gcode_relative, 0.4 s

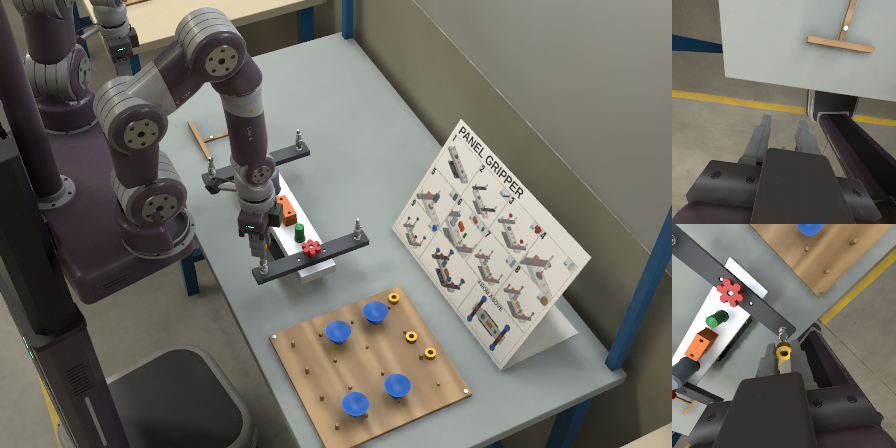R 246 -215 161, 0 0 -100, -74 -68 0, 20. L 261 409 167, 0 0 -100, -21 -98 0, 37. Base. Camera -271 -1192 1448, 39 54 -74, 82 -58 0

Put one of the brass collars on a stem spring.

T1 G91 G1 X1.0 Y1.1 Z-8.5 A0.0 B0.0 C0.0 S0.0
